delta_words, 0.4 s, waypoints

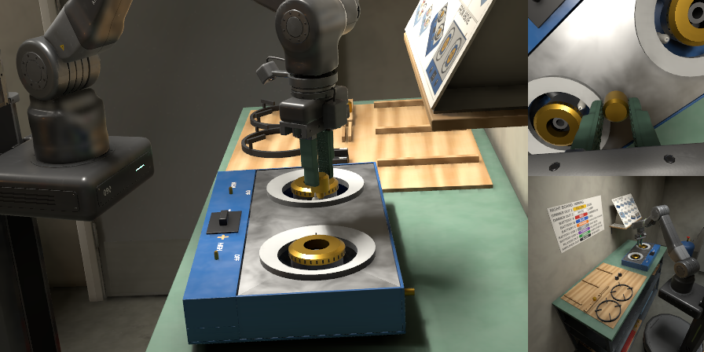R 44 441 1214, 0 100 0, 61 0 80, 27. Base. Camera 1416, -3 34 94, 100 8 0

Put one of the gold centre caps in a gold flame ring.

R left 13 down 16 near 91 tipaway 0 close 26 B500500500
